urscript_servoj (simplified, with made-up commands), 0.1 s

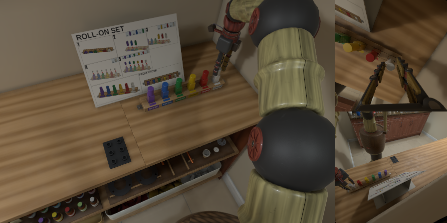R joints -12 48 19 55 0 58 120, 782 159 101, 0 0 -100, 95 -31 0, 38. Torso joints 302. Base. Camera 11 172 796, 55 14 -82, 33 -94 6
servoj([-0.2072, 0.8422, 0.3364, 0.9538, 0.0012, 1.0040, 2.0961])
rq_move(182)
set_torso([0.302])
set_base([0.000, 0.000, 0.0000])

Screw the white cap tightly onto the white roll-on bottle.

servoj([-0.2071, 0.8301, 0.3339, 0.9592, 0.0007, 1.0138, 2.0960])
set_base([0.000, 0.000, 0.0002])
